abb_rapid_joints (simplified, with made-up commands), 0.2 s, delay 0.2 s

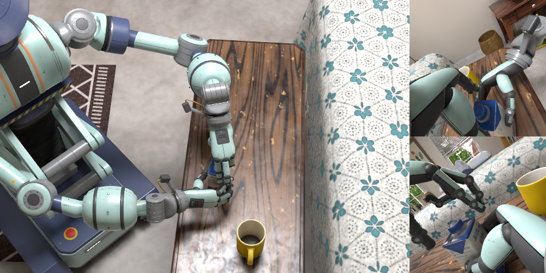R joints 64 -8 -70 46 -67 29 -166, 598 287 580, -38 85 -37, 91 41 -1, 52, tips 15 15 125, 21 85 129, 4 79 126, -12 81 122. L joints 55 50 -34 99 68 -81 2, 596 292 643, 1 -1 -100, -87 49 -1, 90, tips 15 4 124, 23 -98 127, 7 -103 125, -10 -40 66. Torso joints 26. Camera 1262 -310 2126, -43 36 -83, 66 75 -2
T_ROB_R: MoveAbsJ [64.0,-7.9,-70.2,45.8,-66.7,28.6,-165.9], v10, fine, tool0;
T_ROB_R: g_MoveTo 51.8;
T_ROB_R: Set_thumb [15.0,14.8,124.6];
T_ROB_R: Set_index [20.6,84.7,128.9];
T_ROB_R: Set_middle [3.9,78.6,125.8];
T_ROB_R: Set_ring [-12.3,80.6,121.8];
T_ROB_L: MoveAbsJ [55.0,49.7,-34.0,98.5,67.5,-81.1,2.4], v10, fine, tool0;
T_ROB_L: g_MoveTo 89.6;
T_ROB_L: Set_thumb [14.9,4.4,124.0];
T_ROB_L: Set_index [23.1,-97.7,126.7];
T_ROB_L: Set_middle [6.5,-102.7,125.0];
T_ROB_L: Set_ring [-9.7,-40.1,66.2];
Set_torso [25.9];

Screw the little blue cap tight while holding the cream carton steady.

T_ROB_R: g_MoveTo 36.9;
T_ROB_R: Set_thumb [15.4,37.4,120.5];
T_ROB_R: Set_index [21.2,85.6,127.9];
T_ROB_R: Set_middle [4.5,62.4,122.2];
T_ROB_R: Set_ring [-12.4,80.1,121.8];
T_ROB_L: MoveAbsJ [55.7,46.8,-37.7,106.8,44.1,-93.0,41.9], v200, fine, tool0;
T_ROB_L: g_MoveTo 60.2;
T_ROB_L: Set_thumb [14.9,-13.8,124.3];
T_ROB_L: Set_index [23.3,-88.2,125.3];
T_ROB_L: Set_middle [6.5,-85.7,125.0];
T_ROB_L: Set_ring [-9.8,-40.1,66.3];
